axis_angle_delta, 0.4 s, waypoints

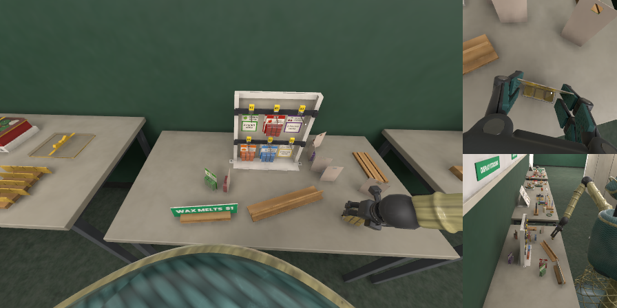R 633 -195 68, 45 4 -89, 9 -100 0, 70. Base. Head 33 45. Camera 118 44 687, 59 39 -71, 55 -84 0

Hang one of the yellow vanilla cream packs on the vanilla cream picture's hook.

position: 0.1 1.8 4.0; rotation: 0.10 -0.13 0.99 3.4; gripper: 6.9
base: 0.0 0.0 0.0
